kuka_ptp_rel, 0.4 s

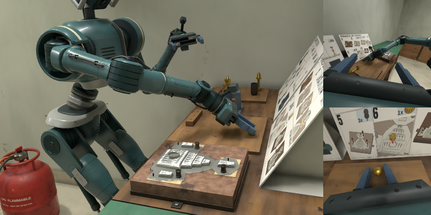R joints 83 23 -108 87 -153 50 86, 635 -54 35, 78 15 -61, 19 -98 1, 36. L joints -2 31 39 137 -69 76 -36, 338 229 278, 49 -87 -7, -87 -48 -12, 110. Torso joints 315. Base. Camera 757 -1074 448, -38 87 -31, 93 37 -7

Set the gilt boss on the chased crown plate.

R: PTP_REL {A1 -0.07, A2 -0.18, A3 0.03, A4 -0.47, A5 0.11, A6 -0.27, A7 -0.20}
R: GRIP(0.4)
